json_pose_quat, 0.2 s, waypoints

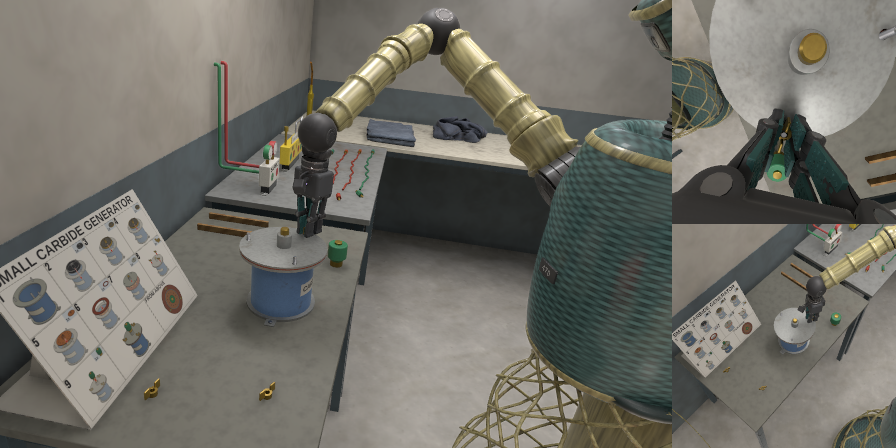R 660 -265 178, 0 0 -100, 71 -70 0, 13. Camera 698 770 660, -9 -91 -41, -99 5 10
{"arm": {"position": [0.660, -0.265, 0.178], "rotation": [0.002, 0.922, 0.387, 0.001], "gripper": 0.013}}

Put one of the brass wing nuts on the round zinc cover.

{"arm": {"position": [0.659, -0.265, 0.173], "rotation": [0.002, 0.923, 0.384, 0.003], "gripper": 0.000}}
